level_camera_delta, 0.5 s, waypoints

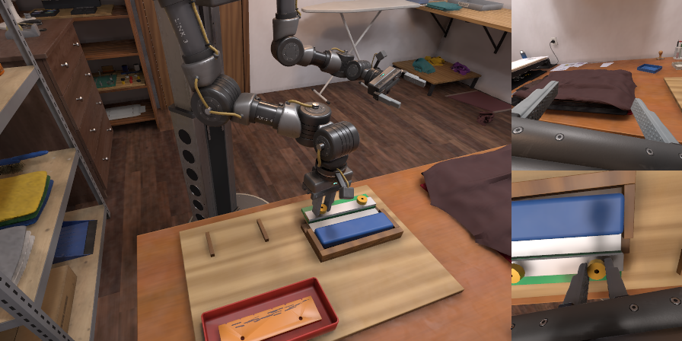R 169 546 506, 0 100 0, -90 0 -43, 24. L 498 396 871, 59 7 -81, -77 37 -52, 110. Base. Camera 1364, 0 64 77, 100 0 0

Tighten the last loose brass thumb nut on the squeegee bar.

R501500501500601500515 L500500500 B500500500
